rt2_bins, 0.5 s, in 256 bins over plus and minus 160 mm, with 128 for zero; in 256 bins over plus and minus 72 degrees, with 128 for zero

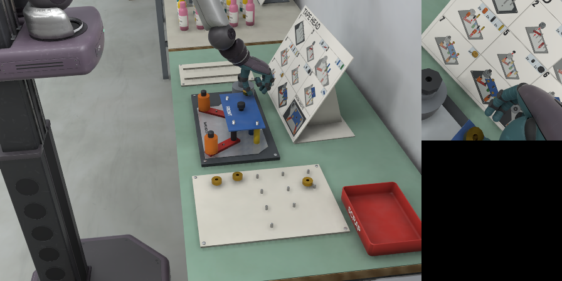R 583 145 94, 0 0 -100, 96 27 0, 30, tips 12 28 123, 24 73 125, 6 74 126, -10 40 66, -21 39 60. Base. Camera 331 -1174 845, 7 82 -57, 99 -10 -3

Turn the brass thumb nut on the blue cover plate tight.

0 121 148 128 128 128 128 145 131 125 128 128 128 128 128 128 128 128 128 128 128 128 128 128 128 128
